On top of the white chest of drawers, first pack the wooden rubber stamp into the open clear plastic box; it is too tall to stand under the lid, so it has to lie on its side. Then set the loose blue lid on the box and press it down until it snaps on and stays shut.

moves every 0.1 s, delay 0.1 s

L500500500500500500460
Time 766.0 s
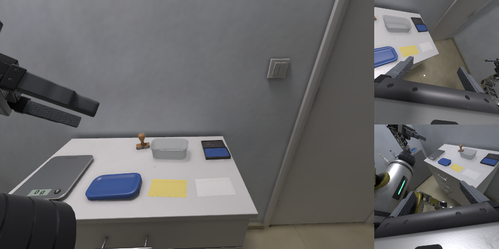C526 R556528266421546541552513585110e612563205 L460528310572557540568457441110e392563285

L499504507500498501460
L498510518499496503461
L498517530498492505500
L496523541498489506500
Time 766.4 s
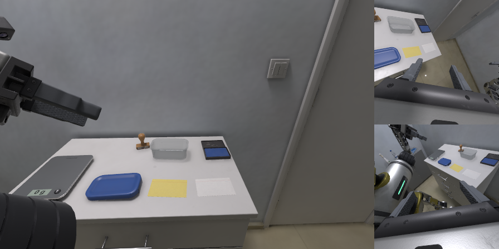C526 R556528266421546541552513585110e612563205 L460531316568560542571458444066e392563284

L495527548498488507500
L494528550498487508500e498493499
L494528550498486508500e498490504
L495528550498487508500e498486508
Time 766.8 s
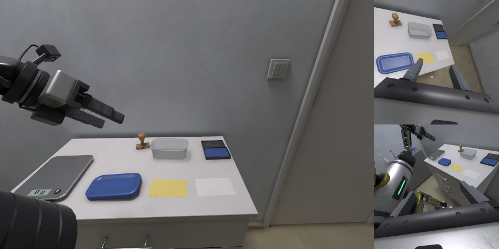C526 R556528266421546541552513585110e612563205 L458543336553568551584465459066e391562282

L494528550498487508500e498483511
L494528550498486508500e500481517
L494528549498486508500e502481521
L495527549498487508500e505481526
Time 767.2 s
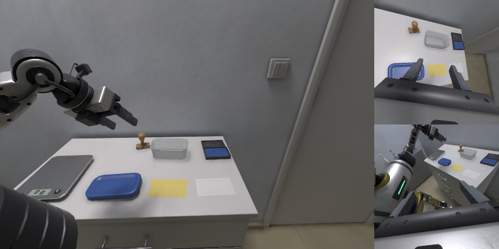C526 R556528266421546541552513585110e612562205 L455556360531576557595476481066e391553289

L494527549498487508500e508482529
L494527549498486508500
L494528549498487507500
L495528548498487507500
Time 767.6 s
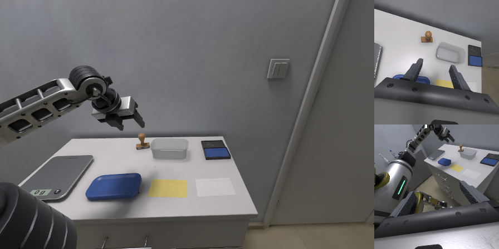C526 R556529266421546541552513585110e612563205 L453567378513580558599485498066e394547299

L494529547498488507500
L494531546498489507500
L494530540499490506500
L495525533500492505500
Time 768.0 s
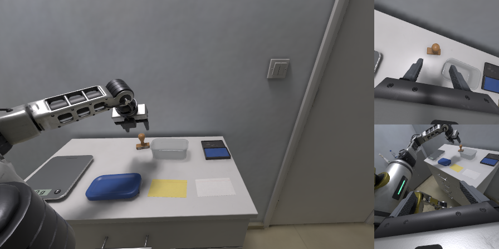C526 R556529266421546541552513585110e612563205 L450580398495583555599496515066e402541314

L497518523500494503500
L499511514
L499505507500498501500
L500502503
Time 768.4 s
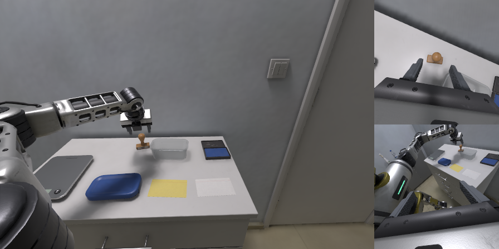C526 R556529266421546541552513585110e612563205 L449587407488583554598500522066e409540321

hold
L500500501
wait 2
L500501501
L499507505500499500500
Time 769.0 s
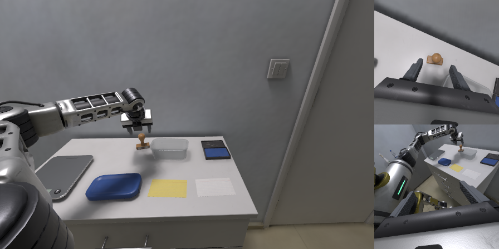C526 R556529266421546541552513585110e612563205 L449588408487583554597500522066e410540322

L497514509500498500500
L496519512500498500500
L496520513500498500500
L497518512
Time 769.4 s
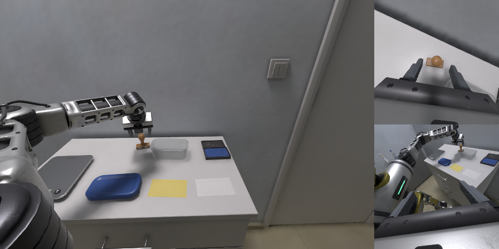C526 R556529266421546541552513585110e612563205 L448593411486583554597500525066e412540324

L498514509
L499508505
hold
hold
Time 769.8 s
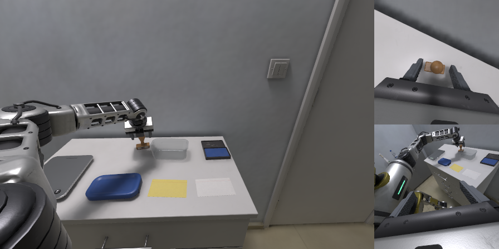C526 R556529266421546541552513585110e612563205 L447599415485583554597500526066e415541327

L500500500500500500462
hold
hold
hold
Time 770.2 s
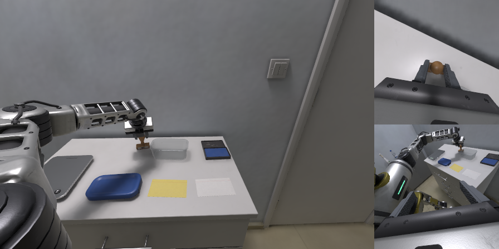C526 R556529266421546541552513585110e612563205 L447599415485583554597500526031e415541327

hold
hold
L501489499499498498500
L503477498497496497500
L506466497496492495500
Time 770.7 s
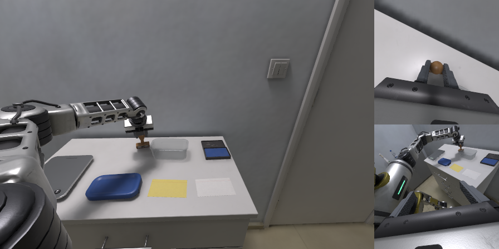C526 R556529266421546541552513585110e612563205 L447596415486584553596499527031e415541326

L509461496494488492500
L513467495492485490500
L516479494491484489500
L519489493491483489500
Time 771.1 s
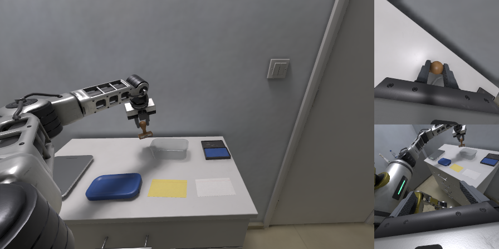C526 R556529266421546541552513585110e612563205 L452582413488590541589491545031e418539329

L520495492491482489500e517492509
L520499492490482488500
L520499493490483488500
L520500493491483489500
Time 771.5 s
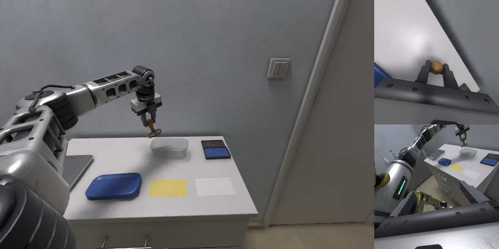C526 R556528266421546541552513585110e612562205 L460579410496597525571485569031e425535333

L520500493491482489500
L520502493491483488500
L519505494491484489500
L515506495492486491500
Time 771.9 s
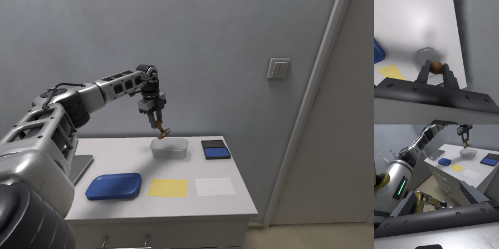C526 R556528266421546541552513585110e613562205 L469580407508599512548485586031e431535336

L511507496494490493500
L506505498497494495500
L504503499499497497500
L501502499499498499500
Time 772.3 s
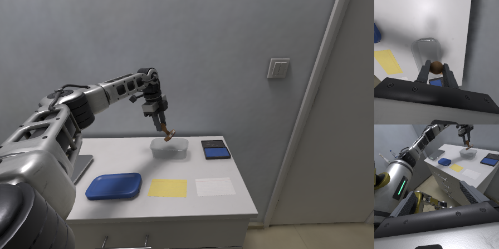C526 R556528266421546541552513585110e613562205 L473582405516598506534488593031e433536337

hold
L500500500
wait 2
L504500497498496497500
L507500493496492495500
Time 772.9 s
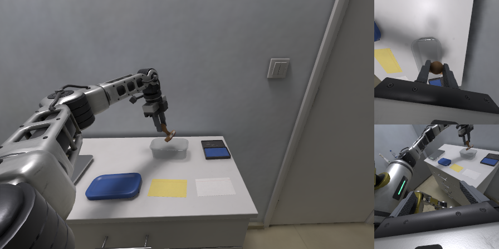C526 R556528266421546541552513585110e613562205 L473583405516598506533489594031e433536337

L510501489494488492500
L513503487493485490500
L512513488493486491500
L510523491494489492500
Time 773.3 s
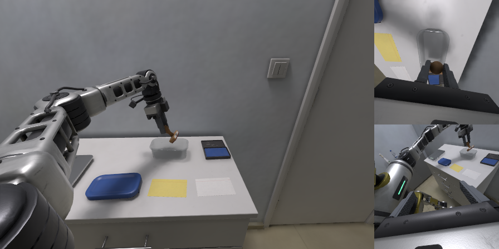C526 R556528266421546541552513585110e613562205 L478583401527596502516494599031e430537336

L505530495496494495500
L501532498499498499500
L498531500
L496527500
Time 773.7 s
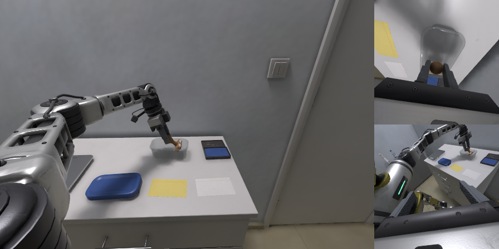C526 R556528266421546541552513585110e613562205 L480595398533594499505499600031e428541335

L492522501500500501500
L489518500
L489517500500499501500
L491515501500499502506
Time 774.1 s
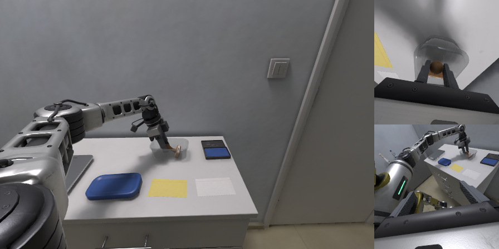C526 R556528266421546541552513585110e613562205 L477606398532595499505499600031e427544335

L495509501
hold
hold
hold
L498489500
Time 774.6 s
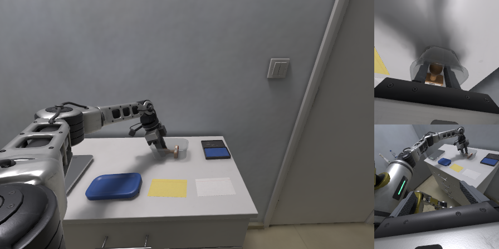C526 R556528266421546541552513585110e613562205 L475610399531595500504499600037e428545335

L495477499
L491465497500500502500
L487461491500500504500
L481470477500499511500
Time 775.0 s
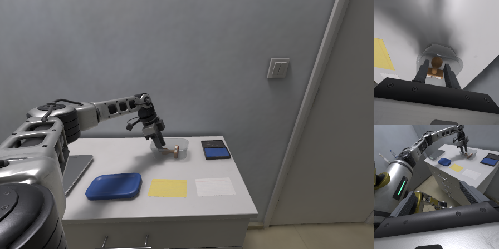C526 R556528266421546541552513585110e613562205 L473601398530596500504499600037e425542333

L474484463499498518500
L472494456499498522500
L472499453500498523540
L472501453500498523540
